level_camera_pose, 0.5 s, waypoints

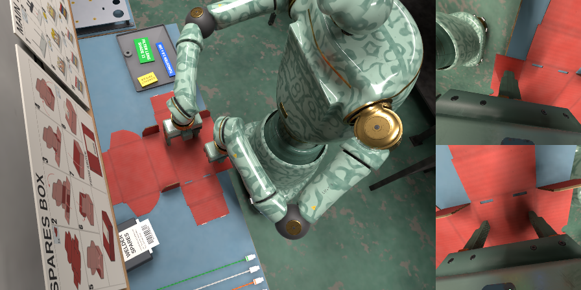R -9 979 435, 0 100 0, 92 0 39, 84. L 117 966 360, 1 100 0, -92 1 -38, 0. Base. Camera 993, 10 92 39, 99 -11 0
R498745359500600500592500539084 L529741340501600500408501462000 B500500500

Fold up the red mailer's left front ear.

R498748358500600500592500539084 L529744340501600500407501462000
